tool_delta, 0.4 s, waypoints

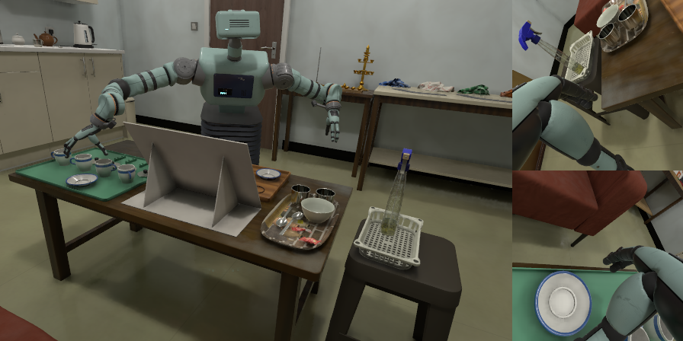R -573 384 1046, 1 100 0, -94 1 -35, 81, tips 13 -21 97, 18 100 98, 3 100 99. L 345 332 1325, 0 100 0, -10 0 100, 81, tips 13 11 103, 18 -89 104, 3 -89 105. Base. Camera 497, 2 36 93, 100 -6 0

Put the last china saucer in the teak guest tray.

R496528546499500508500t500500500m500499500 L500500500500500500500t500499500i500501500m500500500 B500500500
